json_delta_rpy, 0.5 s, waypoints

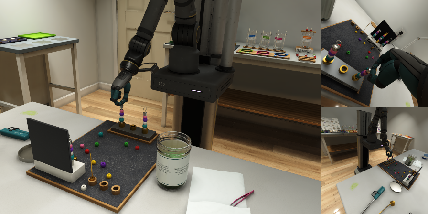R 457 -56 849, 8 -1 -100, 99 -11 8, 0, tips 15 32 90, 16 44 91, 6 37 57. Base. Camera 1120 427 1201, -82 -41 -40, -46 89 4

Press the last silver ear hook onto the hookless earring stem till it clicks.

{"arm": {"position": {"x": 0.3, "y": 0.0, "z": -7.6}, "grip": 0.01, "thumb": {"thumb_x": 1.0, "thumb_y": 4.5, "thumb_z": -2.0}, "index": {"index_x": 0.1, "index_y": -2.8, "index_z": -1.3}, "middle": {"middle_x": 0.0, "middle_y": 0.0, "middle_z": -0.6}}}
